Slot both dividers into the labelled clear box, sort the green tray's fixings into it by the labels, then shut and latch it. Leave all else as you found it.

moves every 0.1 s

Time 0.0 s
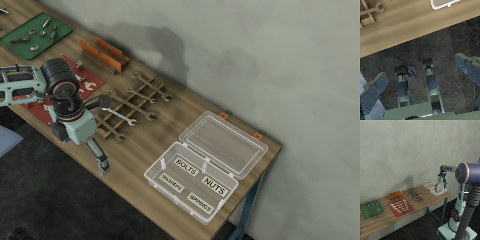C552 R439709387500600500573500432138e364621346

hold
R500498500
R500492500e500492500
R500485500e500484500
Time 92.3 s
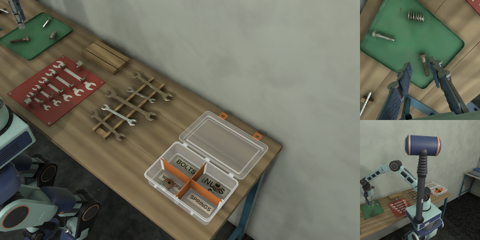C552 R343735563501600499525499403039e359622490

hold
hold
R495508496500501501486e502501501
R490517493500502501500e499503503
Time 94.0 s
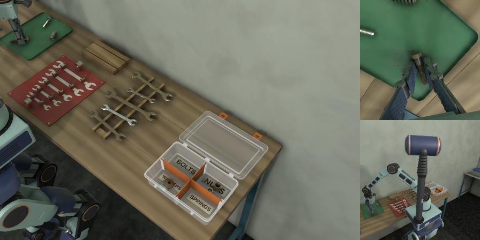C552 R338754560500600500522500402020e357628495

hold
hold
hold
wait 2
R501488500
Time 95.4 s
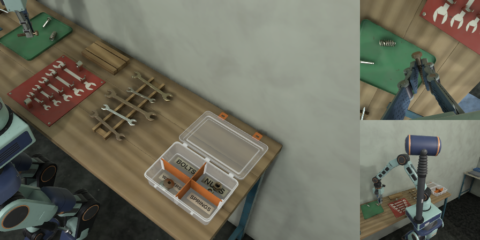C552 R359732541499600501510501400010e366607473

R547494470499506500500
R548497471499507500500
R549499471499507500500
R548500472499506499500
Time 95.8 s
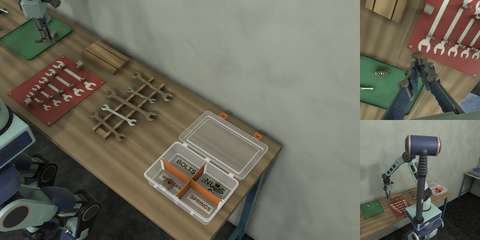C552 R380731529499600501500501400010e373602464

R549500471499506499500
R548499471500506500500
R548500471500507500500e516497484
R547500470499506499500
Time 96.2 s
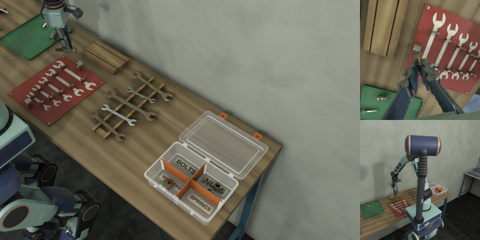C552 R401731516499600501490501400010e379600457

R546500469499506499500
R545500467500506500500
R545500466500507500500
R543499464500507499500
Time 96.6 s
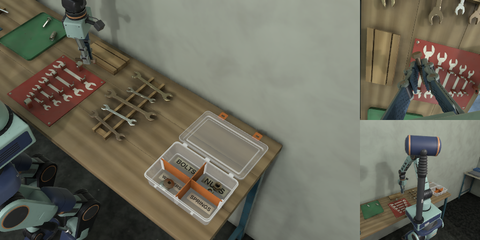C552 R421731502499600501481500402010e385599451

R542499463499507499500
R541500461499506499500
R540500460499506500500
R538500460500507500500
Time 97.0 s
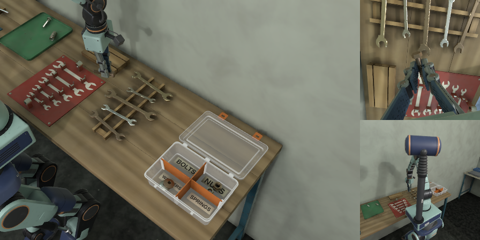C552 R439731485499600500471500404010e390600446

R537500458500507499500
R536500456499506499500
R533500456499506500500
R532500455500506500500
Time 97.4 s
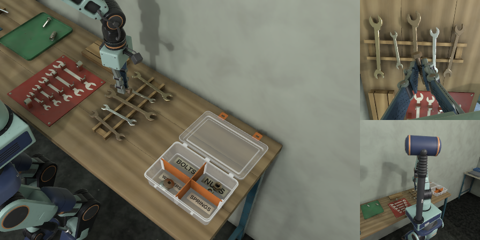C552 R454731467499600500462500407010e397601441

R532500455500506499500
R532500454499507499500
R532500455499507500500
R532499454500506500500
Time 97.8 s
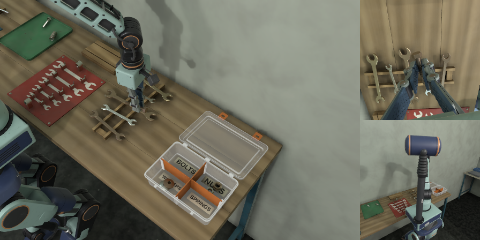C552 R468731447499600500453500412010e404603436

R532500454500506499500e520509483
R532500455499506499500
R534501457499506500500
R537501458500507500500
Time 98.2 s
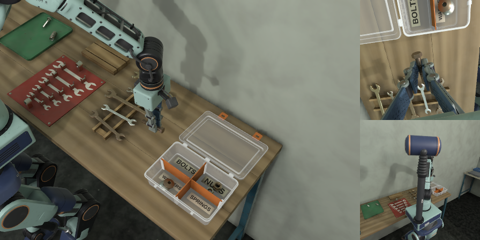C552 R483731428499600500445500416010e414608430

R538502460500507499500
R537502463500506499500
R535503468499505499500
R525508477499504499500
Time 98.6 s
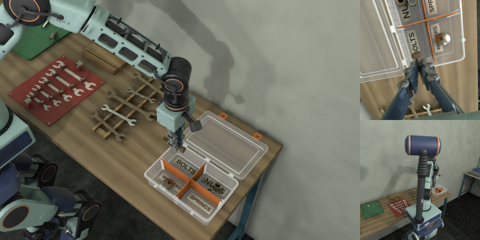C552 R499732411499600500438500422010e425618424

R513513487
R505510495
hold
hold
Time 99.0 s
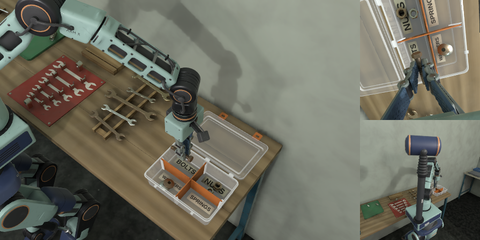C552 R503736408500600500436500423010e429622422

hold
R500509501
R500519501
R500527501
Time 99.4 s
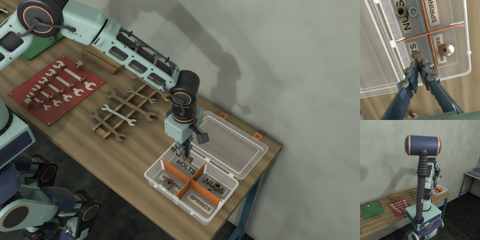C552 R503739408500600500436500423010e430623422

R500529500
R499527500
R499523500
R500517500
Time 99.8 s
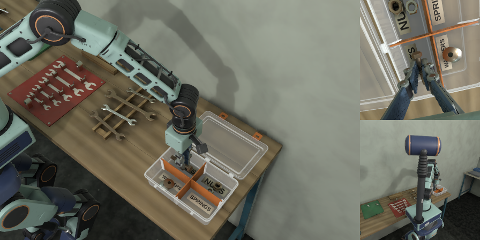C552 R503751408500600500436500423010e434629422

R500512500
hold
hold
hold
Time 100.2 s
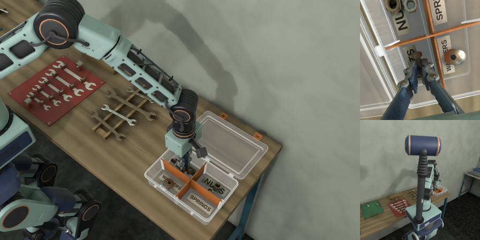C552 R503754408500600500436500423010e436630422

R500500500
R500500500500500500510
R500500500500500500507
hold
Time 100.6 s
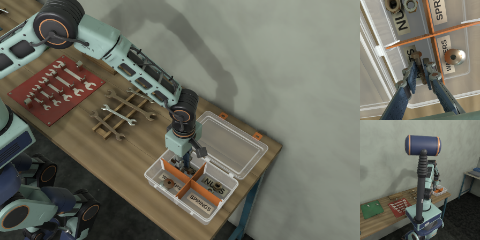C552 R503754408500600500436500423016e436630422

hold
R500498500
R500488500
R500476500
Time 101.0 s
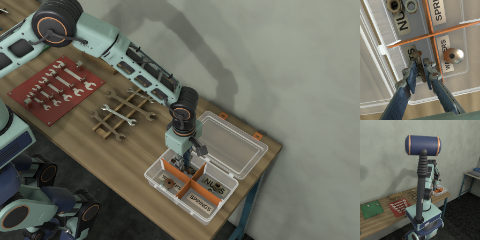C552 R503751408500600500436500423017e435629422

R500462500
R499455502500499500500
R490457512500496500500
R480467523500492500500
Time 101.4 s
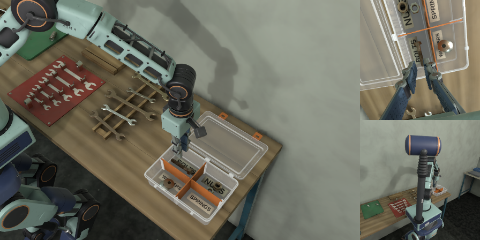C552 R500733412501600500440500420017e427620424

R473482534500488500500
R468495540500485501500
R467501542500484501500
R467501543500485501500
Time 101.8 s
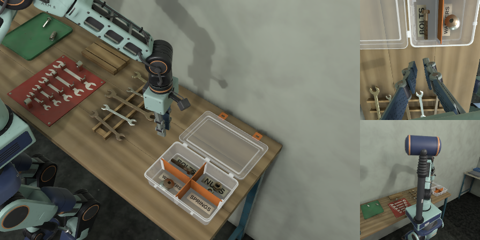C552 R488730427501600500456500410017e416610429

R467501543500485501500
R468501544501485501500e481488508
R468500544501485501500e482489507
R468499543500485500500e482491509
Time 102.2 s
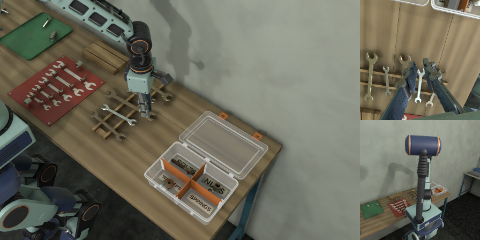C552 R472731448500600500480500402017e407605434

R468500544500485500500
R468500544501485501500
R468500544501485501500
R468500544500485501500
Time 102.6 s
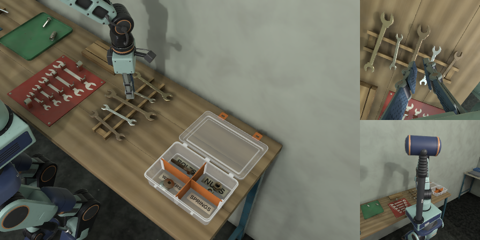C552 R458731467500600500503500400017e400602438

R467500543500485500500
R467500542500485500500
R467500543501485501500
R467500543501484501500
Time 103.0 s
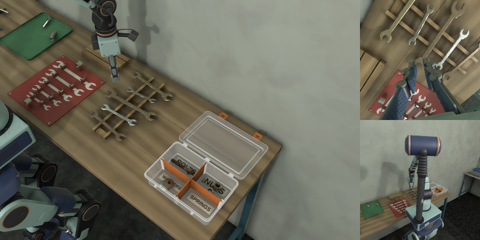C552 R445731483500600500523500403017e395601444

R466500542500484501500
R465500542500485500500
R465500541501485500500
R464500541501485501500
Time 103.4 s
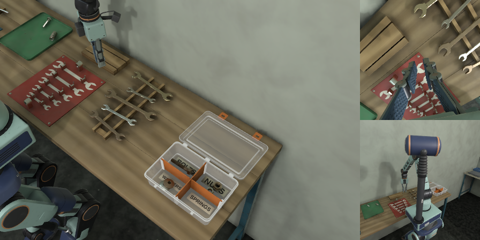C552 R430731501500600500545500411017e391601450

R464500540500485501500
R465500540500485500500
R464500540501485500500
R464500540501485500500
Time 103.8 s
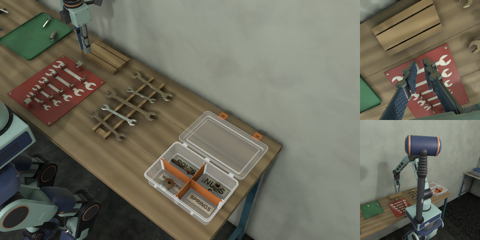C552 R414731518500600500564500423017e389603458

R463501541501485500500
R462501540500485501500
R463500539500485501500e499512522
R464500540501485500500
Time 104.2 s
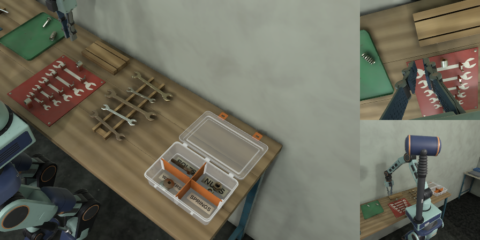C552 R396731538500600499582500442017e387608468

R464501540501485500500
R464501540500484500500
R465501541501484500500
R465502541501485500500
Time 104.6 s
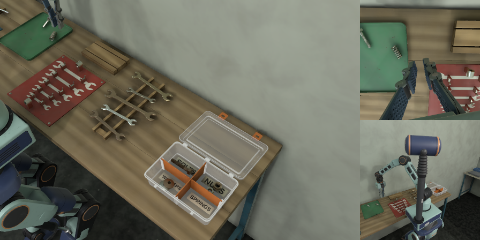C552 R382731553500600499592500461017e383615479

R467502539501486500500
R471504536501487500500
R480509525501491501500
R489513513500495501500
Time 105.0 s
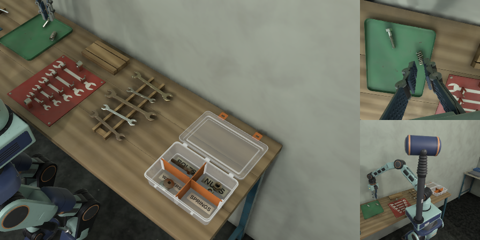C552 R369734568500600499598500479017e379625490

R496510505
R499503501501500500500
hold
hold
